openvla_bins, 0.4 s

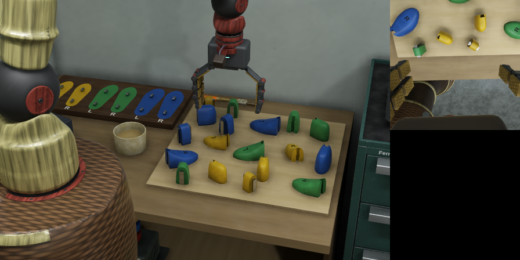R 82 -52 1587, 2 85 53, 96 13 -24, 132. Base. Camera 1822, -2 -85 -53

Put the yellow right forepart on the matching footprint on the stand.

174 102 148 128 111 118 178 128 128 128
